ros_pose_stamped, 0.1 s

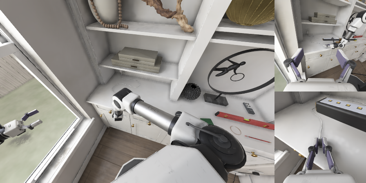R 689 -106 23, 86 -21 -46, -24 -97 0, 12. L 637 370 290, 34 -94 -7, -94 -34 9, 96. Camera 127 -33 804, 59 -31 -74, -46 -89 0
right_pose: {position: {x: 0.6885, y: -0.1060, z: 0.0230}, orientation: {x: 0.847, y: -0.104, z: 0.518, w: 0.062}}
right_gripper: {position: 0.0119}
left_pose: {position: {x: 0.6369, y: 0.3699, z: 0.2899}, orientation: {x: 0.616, y: -0.394, z: 0.541, w: 0.416}}
left_gripper: {position: 0.0960}

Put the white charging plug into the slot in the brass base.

right_pose: {position: {x: 0.6719, y: -0.0936, z: 0.0201}, orientation: {x: 0.852, y: -0.044, z: 0.521, w: 0.027}}
right_gripper: {position: 0.0000}
left_pose: {position: {x: 0.6371, y: 0.3696, z: 0.2898}, orientation: {x: 0.616, y: -0.394, z: 0.541, w: 0.415}}
